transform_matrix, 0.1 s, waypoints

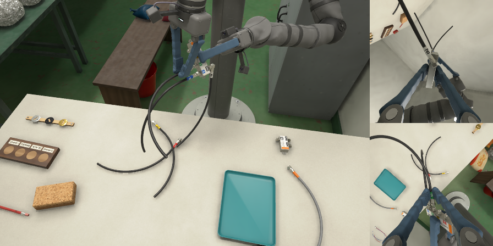R 690 -99 286, 17 -14 -97, -65 -76 0, 6. L 626 -58 281, 75 -65 13, 42 62 67, 16. Camera 1228 13 753, -61 -13 -78, -16 99 -4
right matrix: 0.740 -0.650 0.171 0.690 -0.634 -0.760 -0.143 -0.099 0.223 -0.002 -0.975 0.286; gripper: 0.006
left matrix: 0.510 0.423 0.748 0.626 0.445 0.615 -0.651 -0.058 -0.736 0.665 0.126 0.281; gripper: 0.016

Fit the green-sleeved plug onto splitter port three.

right matrix: 0.743 -0.650 0.162 0.688 -0.634 -0.760 -0.143 -0.097 0.216 0.003 -0.976 0.286; gripper: 0.002
left matrix: 0.511 0.422 0.748 0.627 0.444 0.615 -0.651 -0.058 -0.736 0.665 0.127 0.282; gripper: 0.000
